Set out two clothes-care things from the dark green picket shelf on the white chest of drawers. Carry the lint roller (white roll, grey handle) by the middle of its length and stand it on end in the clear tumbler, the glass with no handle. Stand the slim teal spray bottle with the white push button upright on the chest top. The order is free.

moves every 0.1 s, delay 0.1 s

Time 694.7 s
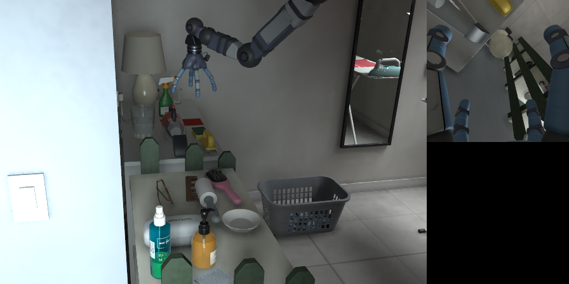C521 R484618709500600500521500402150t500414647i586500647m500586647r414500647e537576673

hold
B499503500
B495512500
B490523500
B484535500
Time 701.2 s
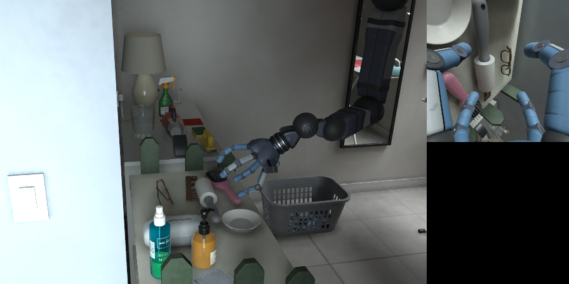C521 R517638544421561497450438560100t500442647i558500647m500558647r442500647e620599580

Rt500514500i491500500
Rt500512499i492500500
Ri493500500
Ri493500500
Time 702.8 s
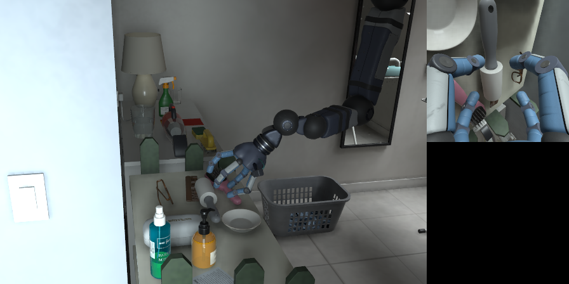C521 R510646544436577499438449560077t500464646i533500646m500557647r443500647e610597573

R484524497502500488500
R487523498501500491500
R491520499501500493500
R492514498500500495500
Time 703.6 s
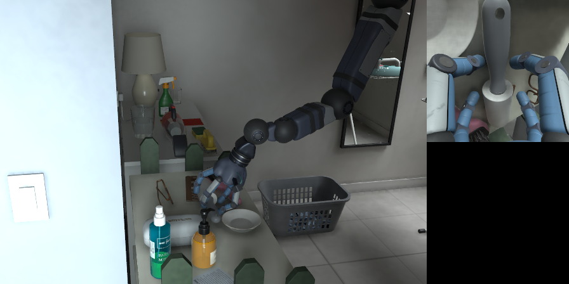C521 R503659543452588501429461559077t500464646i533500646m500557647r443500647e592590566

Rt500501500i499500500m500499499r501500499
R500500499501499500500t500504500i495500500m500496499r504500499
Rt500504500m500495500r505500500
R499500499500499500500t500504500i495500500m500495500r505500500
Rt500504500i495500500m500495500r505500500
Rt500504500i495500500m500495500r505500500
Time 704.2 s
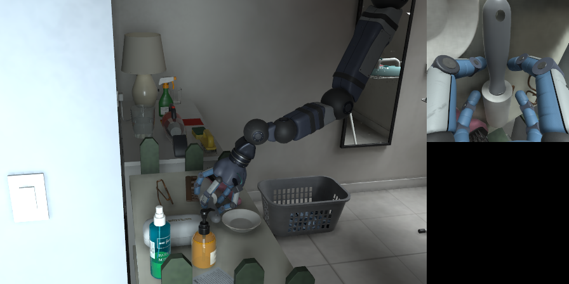C521 R503659542452588501429460558068t500468646i529500646m500552646r447500646e592590566

Rt500504500i495500500m500495500r505500500
Rt500499500i501500500m500495500r505500500
Rm500495500r505500500
Rm500495500r499500500
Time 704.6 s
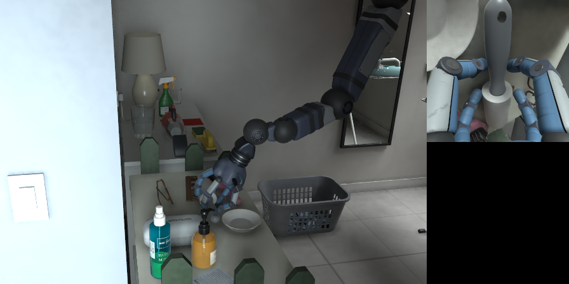C521 R503659542452588501428460558060t500470647i527501647m500546646r453500647e592590566

Rm500495500r499500500
Rt500503499i494499498r505500499
Rt500510496i485500494m500487497r516500497
Rt500516494i478500490m500478494r524501494
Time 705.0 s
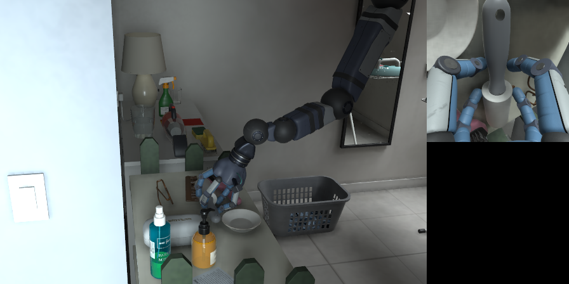C521 R503659542452588501428460558058t500469647i527500647m500544647r453499646e592590566

Rt500516494i479499490m499476493r524501494
Ri484497492m496479493r521503494
R500499500500500501500i487494494m494480493r520505494
R502493501498501503500m493480493r519507494
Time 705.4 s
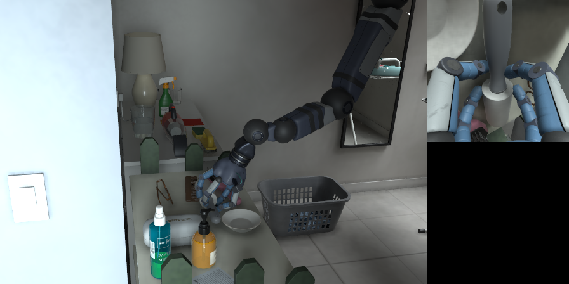C521 R503659542452588501428460557048t500474645i519504643m504539646r459496645e592590566

R503486501495502505500i488493495m492481494r519508495
R504478502491504508500
R505471504489506510500i488492494r519509494
R509464514486510511500i488491494m491480493r520510494
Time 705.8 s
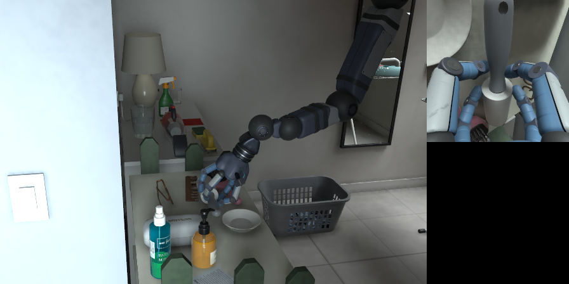C521 R504653542446584497433459562048t500475645i519504643m503539646r459496645e598593569

R511459525482514512500
R515461537481518511500i488490495r520511494
R517464544482520509500
R517469549482522506500t500512494i489489495m490480493r520512494
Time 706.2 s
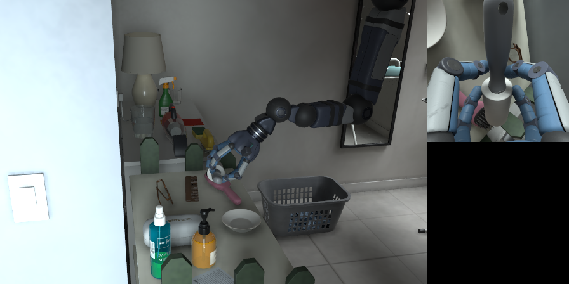C521 R508637552432572490453468582048t500475645i519503643m503539646r459496645e613598580

R517473553483523505500
R516477554484524505500i489488495m489480493r520513494
R516480555485524505500
R515482555485524504500i489487495m488480492r520515493
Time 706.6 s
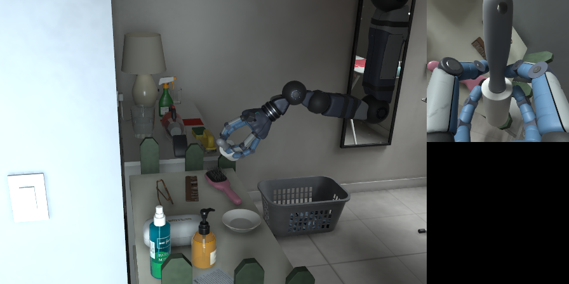C521 R516625574424565497486489598048t500474645i519503643m503539646r459496645e627599586

R514483555486525504500
R511484554486525505500
R508485555487525505500
R506487556487525506500i489486495m486480492r521515493
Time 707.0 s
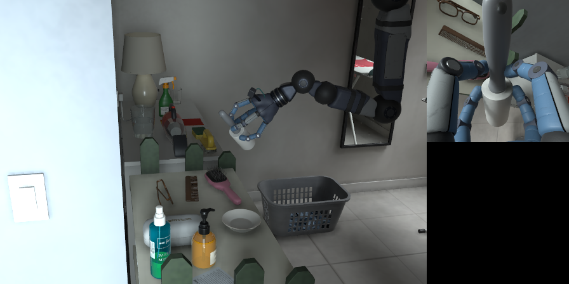C521 R522616600421560513526513596048t500474645i519503644m503539646r459497645e635598584

R503488556487525506500
R501490558487525506500
R497491560487525507500
R493494561487524507500
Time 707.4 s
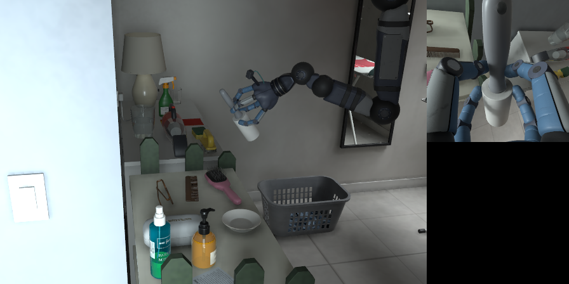C521 R524612621423557528552532579048t500474645i519503644m503539646r459497645e632599583

R490495560488522507500
R490496555489520506500
R491497548490517505500
R492497540492513504500
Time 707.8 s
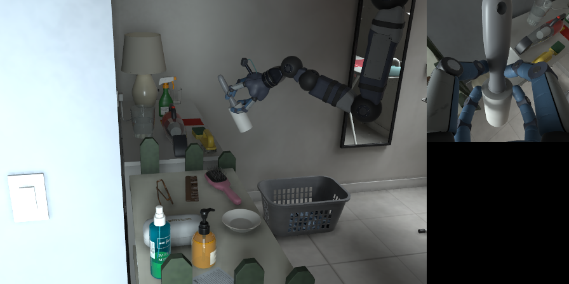C521 R521610646429556542570550551048t500474645i519503644m503539646r459497645e619599588

R494498532494510503500
R497499518496506502500
hold
hold
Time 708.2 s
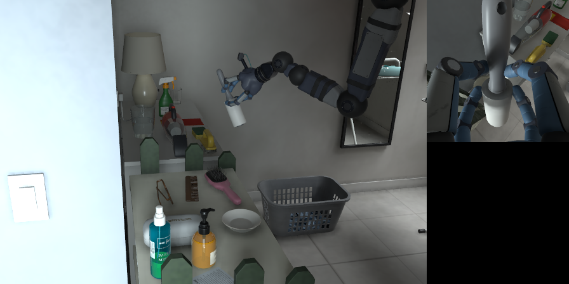C521 R518609660433557547574558535048t500474645i519503644m503539646r459497645e612598595

hold
hold
hold
B500498500
B500495500
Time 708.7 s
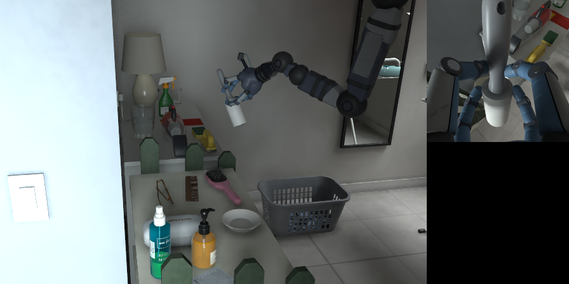C521 R519609660433557547574558535048t500474645i519503644m503539646r459497645e612598595

B500491500
B500487500
B500482500
B500477500
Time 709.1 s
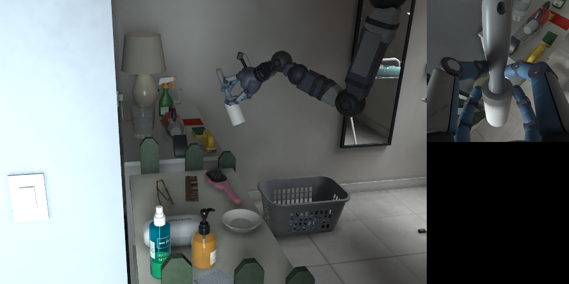C521 R518609663433557547574558535048t500474645i519503644m503539646r459497645e611598598

B501472500
B501468500
B500464500
B500460500
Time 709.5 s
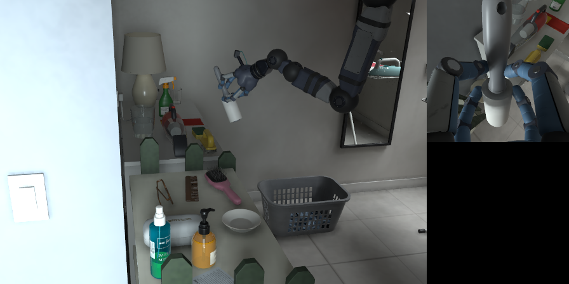C521 R515609674433557547574558535048t500474645i519503644m503539646r459497645e608598609

B500456500
B501452500
B501448500
B500445500
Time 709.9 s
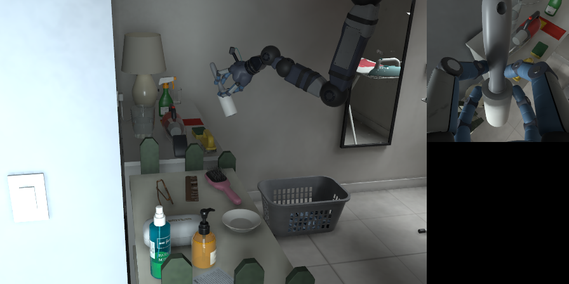C521 R511609692433557547574558535048t500474645i519503644m503539646r459497645e605598627

B500442500
B500439500
B501436500
B501433500
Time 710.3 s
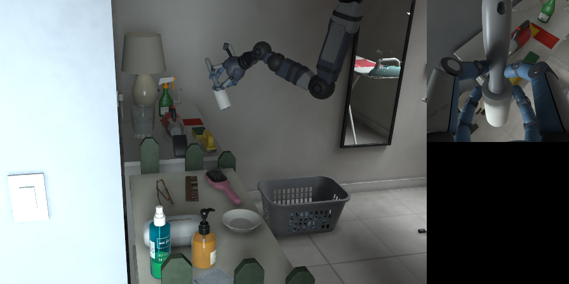C521 R506609716433557547574558535048t500474645i519503644m503539646r459497645e599598651

B501431499
B500429499
B500427500
B501426500
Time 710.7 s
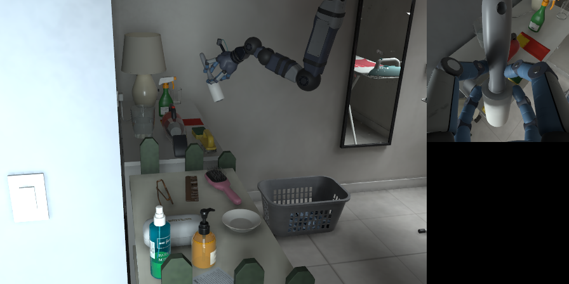C521 R499609745433557547574558535048t500474645i519503644m503539646r459497645e593598679

B501425500
B501424500
B500423500
B500423500
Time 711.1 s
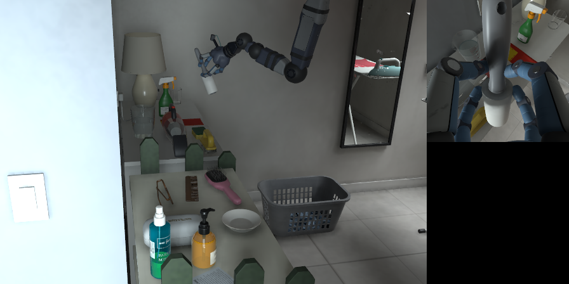C521 R492609776433557547574558535048t500474645i519503644m503539646r459497645e586598711

B501423500
B501423500
B501424500
B500425500
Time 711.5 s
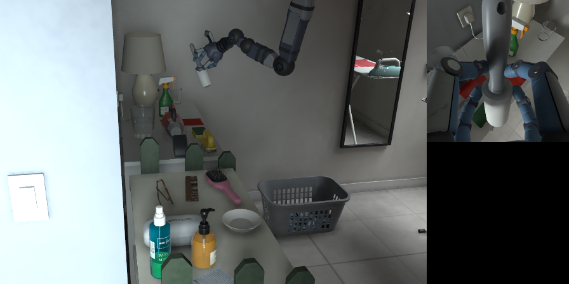C521 R485609808433557547574558535048t500474645i519503644m503539646r459497645e578598743

B501426500
B501427500
B501429500
B500431500
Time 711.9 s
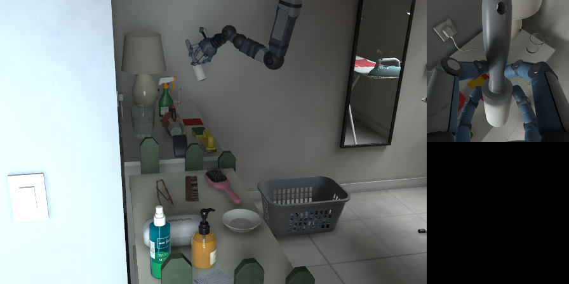C521 R478609839433557547574558535048t500474645i519503644m503539646r459497645e572598774

B500434499
B500436499
B501439500
B501441500
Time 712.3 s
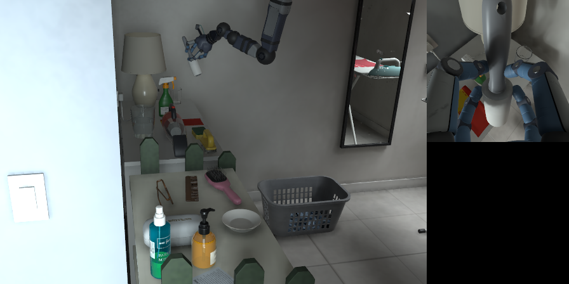C521 R472609867433557547574558534048t500474645i519503644m503539646r459497645e565598802

B501445500
B500448500
B500452500
B500456500
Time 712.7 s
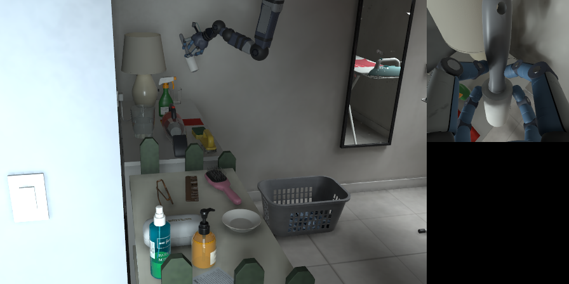C521 R467609891433557547574558534048t500474645i519503644m503539646r459497645e560598825

B501460500
B501464500
B500468500
B500472500
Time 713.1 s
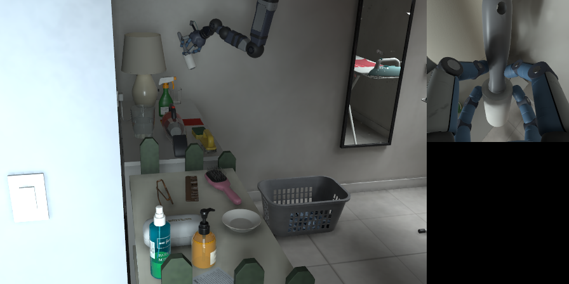C521 R463609908433557547574558534048t500474645i519503644m503539646r459497645e556598842

B500477500
B500481500
Rt501513494i489487495m485480492 B500486500
B500491500
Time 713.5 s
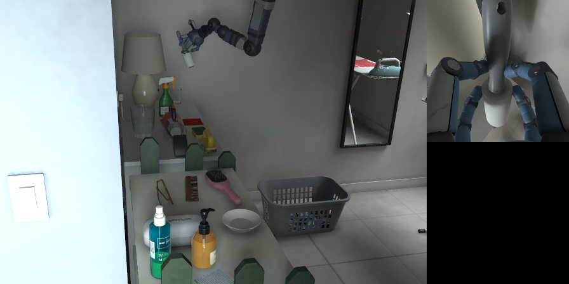C521 R461609918433557547574558534048t500474645i519503644m503539646r459497645e554598852

B500496500
hold
hold
R500501500
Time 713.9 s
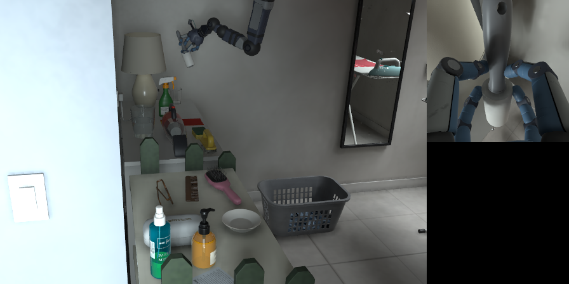C521 R460609920433557547574558534048t500474645i519503644m503539646r459497645e554598855

R500505500e500506500
R500513500e500514500
R500521500e500520500
R500526500e501522499
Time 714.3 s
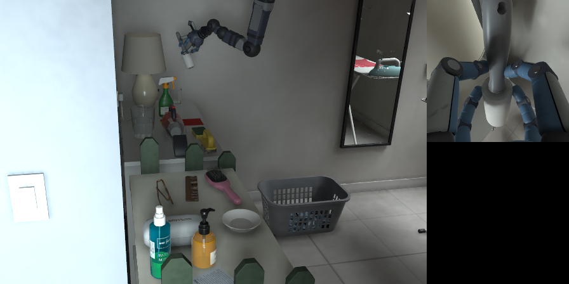C521 R461612920433557547574558534048t500474645i519503644m503539646r459497645e554600855

R500525500e501522499
R500523500e500521500
R500520500e500521500
R500521500e500521500
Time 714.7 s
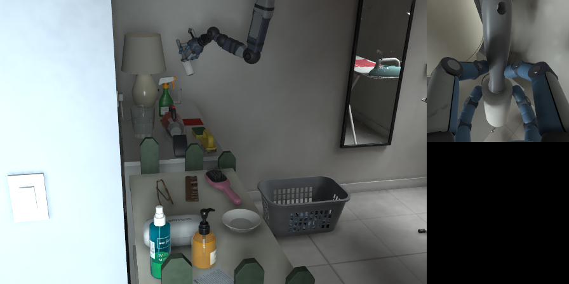C521 R460622920433557547574558534048t500474645i519503644m503539646r459497645e554609854

R500520500e500521500
R500515500e498521501
R500506500e498514501
hold
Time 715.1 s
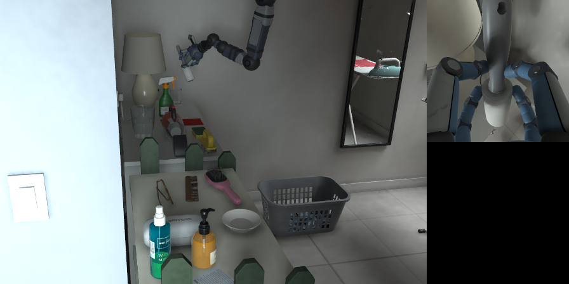C521 R461631920433557547574558534048t500474645i519503644m503539646r459497645e554618854

hold
hold
hold
R496501500503500504500
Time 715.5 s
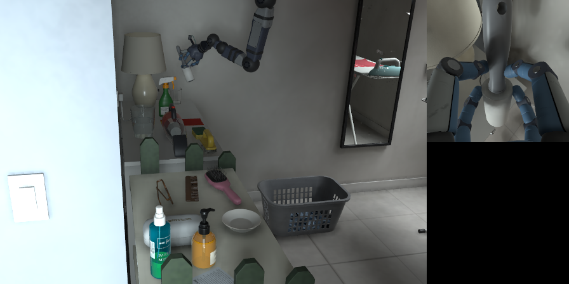C521 R460631920433557547574558534048t500474645i519503644m503539646r459497645e554620855

R492502501506499508500
R488503501508499511500
R486503502509499514500
R485504501509499515500
